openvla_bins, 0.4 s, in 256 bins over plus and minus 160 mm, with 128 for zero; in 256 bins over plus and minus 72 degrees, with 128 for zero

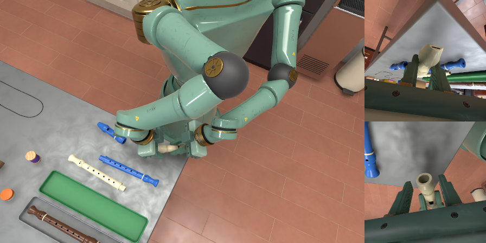R -76 89 829, 29 40 87, -6 -90 44, 47. L -27 91 839, -71 35 61, 7 90 -43, 23. Camera 852, 9 -44 -89

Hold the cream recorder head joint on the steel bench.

107 140 100 127 130 141 110 128 128 128 128 128 128 0
